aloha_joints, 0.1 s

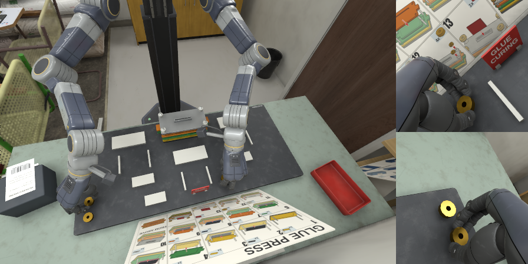R joints 34 70 -76 53 31 -75 72, 672 -353 31, 0 0 -100, 64 -77 0, 18, tips 15 30 124, 24 62 125, 6 64 125, -10 42 56, -22 42 51. L joints 16 69 -71 51 46 -56 26, 700 95 32, 0 0 -100, -98 18 0, 18, tips 15 -29 124, 25 -62 126, 5 -64 125, -10 -43 55, -22 -42 51. Torso joints 544. Base. Camera 870 -79 654, -51 18 -84, 25 97 5
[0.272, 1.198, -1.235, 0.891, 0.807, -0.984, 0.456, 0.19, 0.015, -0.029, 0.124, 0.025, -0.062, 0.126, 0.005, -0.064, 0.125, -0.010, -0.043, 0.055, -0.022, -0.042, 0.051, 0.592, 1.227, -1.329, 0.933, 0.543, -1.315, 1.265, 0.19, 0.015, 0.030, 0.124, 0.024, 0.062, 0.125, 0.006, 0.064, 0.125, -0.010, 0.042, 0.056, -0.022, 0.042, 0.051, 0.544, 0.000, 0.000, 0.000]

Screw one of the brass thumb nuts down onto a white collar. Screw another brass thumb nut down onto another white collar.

[0.323, 1.204, -1.233, 1.015, 0.788, -1.060, 0.503, 0.04, 0.017, -0.049, 0.118, 0.022, -0.051, 0.122, 0.005, -0.054, 0.121, -0.010, -0.043, 0.056, -0.022, -0.042, 0.051, 0.639, 1.233, -1.324, 1.038, 0.558, -1.344, 1.216, 0.04, 0.017, 0.048, 0.118, 0.022, 0.053, 0.122, 0.006, 0.054, 0.121, -0.010, 0.042, 0.057, -0.022, 0.042, 0.051, 0.544, 0.000, 0.000, 0.000]
